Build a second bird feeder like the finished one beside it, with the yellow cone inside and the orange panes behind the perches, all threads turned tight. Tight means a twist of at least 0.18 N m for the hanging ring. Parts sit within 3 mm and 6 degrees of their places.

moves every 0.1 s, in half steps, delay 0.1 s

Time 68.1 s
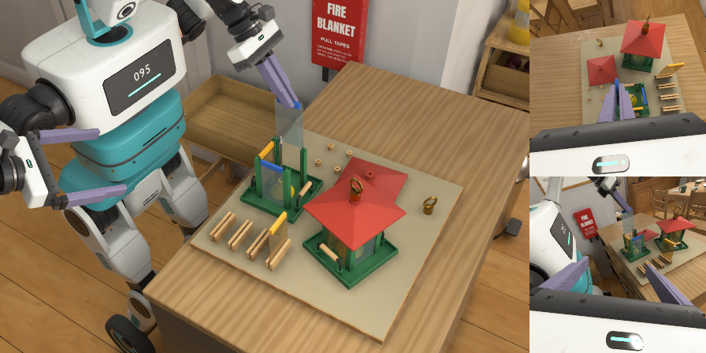C546 R414687448571541557547533418128e327722421 L505691492548583471448500415007e496629583

L500538500
L500552500e507508491
L500562500
L500568500
L500570500
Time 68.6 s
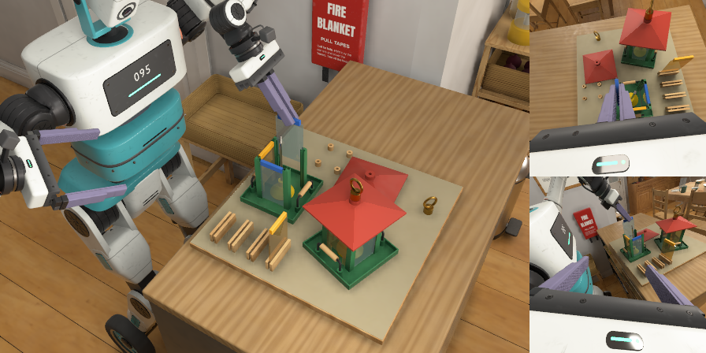C546 R414687448571541557547533418128e327722421 L505706492548583471448500415007e500633579

L498566500
L498560500e514514478
L500550500e510510481
L500536500
L500524500
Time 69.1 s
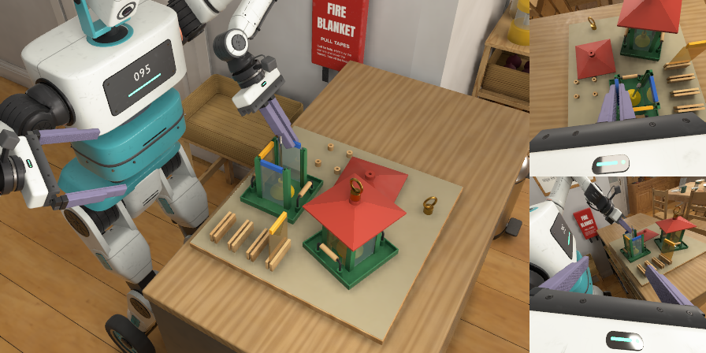C546 R414687448571541557547533418128e327722421 L505720492548583471448500415007e503637575

L500512500
L500506500
hold
hold
L500504502500500500513
